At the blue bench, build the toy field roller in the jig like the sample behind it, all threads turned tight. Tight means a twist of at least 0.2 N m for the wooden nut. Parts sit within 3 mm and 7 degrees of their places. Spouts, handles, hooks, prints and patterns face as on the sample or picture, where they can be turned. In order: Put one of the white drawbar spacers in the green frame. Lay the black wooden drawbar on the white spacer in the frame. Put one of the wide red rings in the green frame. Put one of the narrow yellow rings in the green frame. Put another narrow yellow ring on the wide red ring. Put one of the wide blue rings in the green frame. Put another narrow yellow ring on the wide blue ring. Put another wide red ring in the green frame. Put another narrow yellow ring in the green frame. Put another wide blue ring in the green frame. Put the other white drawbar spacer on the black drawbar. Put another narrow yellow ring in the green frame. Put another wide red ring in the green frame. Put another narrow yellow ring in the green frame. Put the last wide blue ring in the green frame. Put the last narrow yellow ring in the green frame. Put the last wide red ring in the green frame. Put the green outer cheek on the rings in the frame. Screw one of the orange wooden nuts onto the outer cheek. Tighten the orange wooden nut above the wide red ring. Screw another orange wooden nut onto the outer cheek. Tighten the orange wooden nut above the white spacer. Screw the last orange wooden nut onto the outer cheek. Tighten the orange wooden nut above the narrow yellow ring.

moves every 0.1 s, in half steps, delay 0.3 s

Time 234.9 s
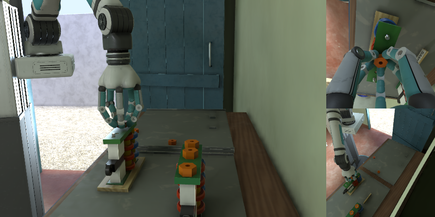C513 R472553440500600500551500414023t500480647i519494646m511515647r489516646l482494647e421431507

R499500503500602500500
R499500503500604500500
R499500503500604500500
R499500503500602500500
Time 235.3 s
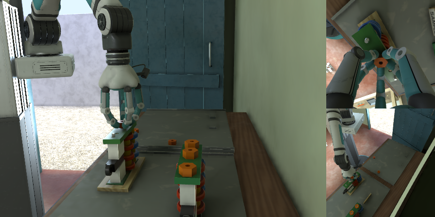C513 R472553440500600500475500403023t500480647i519494646m511515647r489516646l482494647e421432507

R499500503499602498500
R499500503499604498500
R498500501500604500500
R498500501500604500500
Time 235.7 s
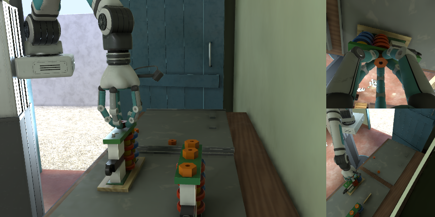C513 R472553440500600500414500449023t500480647i519494646m512515647r489516646l482494647e421432507

R499500503500602500500
R498500501500602500500r504492496l514499494
R498500501500576500500
R499500503500534500500
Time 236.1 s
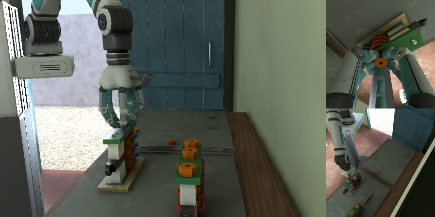C513 R472553440500600500403500526023t500480647i519494646m512515647r489515646l482494647e421432507

hold
hold
Rt500508496i491501496m496494496r503494497l510500495
Rt500502499i497500499m499498499r501498499l503500499
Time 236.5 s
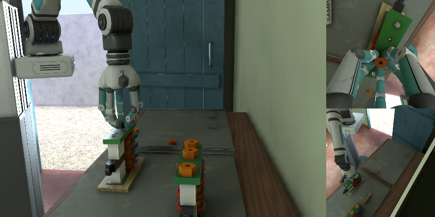C513 R472553440500600500424500565023t500480647i519494646m512515647r489515646l482494647e421432506

Rt500499500i501500500m500501500r500501500l499500500
R498500501500496500500
R498500501500490500500t500499500m500501500r499501500
R498498501500480500500i501499500m501501500l499499500
R497498502500446500500t500497500i503498500m502502500r498503500l497498500
R498498504500414500500t500496500i504498500m503503500r498503500l496498500
R499496503499400498500t500497500
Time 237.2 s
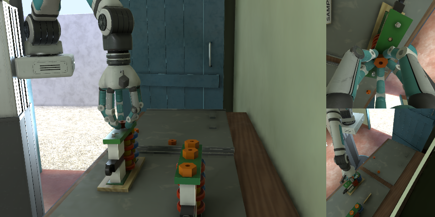C513 R472553440500600500422500563026t500478647i521494647m512517647r488517646l480494647e421432506

R500496500499398498500i501500500m502502500
R498498501500398500500r499501500
R498498501500396500500
R498498501500396500500
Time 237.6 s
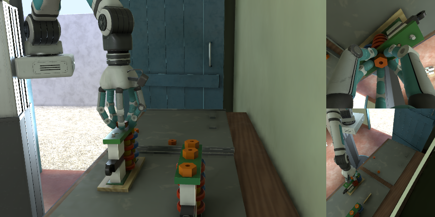C513 R472553441500600500400500501034t500474647i524492647m515520647r486519646l477492647e421432507

R498498501500398500500
R498498501500398500500
R498498501500398500500
R498498501500398500500
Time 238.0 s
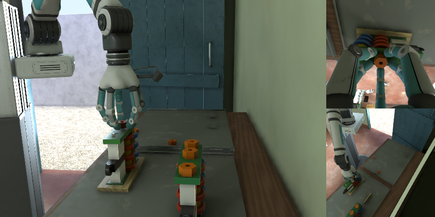C513 R472553440500600500429500430035t500474647i524492647m516520647r485520646l476492647e421432507

R498498501500396500500
R498498501500396500500
R499498503500398500500
R498498504500398500500
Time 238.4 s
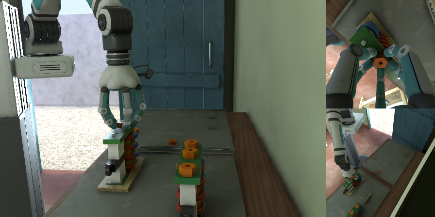C513 R472553440500600500490500401035t500474647i524492647m516520647r485520646l476492647e421432506

R497498502500398500500
R498498501500398500500
R498498501500396500500
R498498501500396500500
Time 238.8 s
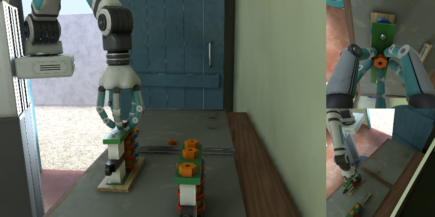C513 R472553441500600500571500430035t500474647i524492647m516520647r485520646l476492647e421432507

R498498501500398500500
R499498503500398500500
R499498503500398500500
R498498501500398500500
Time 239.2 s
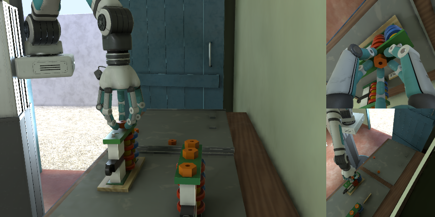C513 R472553440500600500600500501035t500474647i524492647m516520647r485520646l476492647e421432506

R498498501499396498500
R497498502499396498500
R497498502500398500500
R498498501498398501500
